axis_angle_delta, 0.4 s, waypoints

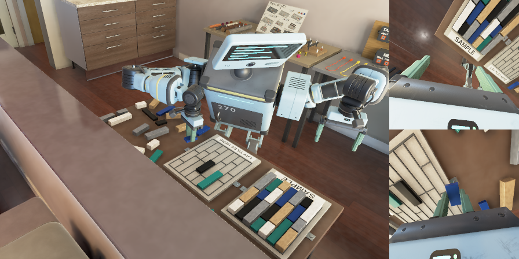R 405 -133 77, 0 0 -100, -62 -79 0, 27. L 453 411 260, 0 0 -100, 0 -100 0, 110. Base. Camera 1373 210 842, -77 -26 -58, -36 93 6

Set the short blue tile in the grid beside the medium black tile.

right position: 2.0 6.0 -1.1; rotation: 0.03 -0.01 1.00 12.8; gripper: 2.1
left position: 0.0 0.0 0.0; rotation: -0.82 0.53 -0.22 0.1
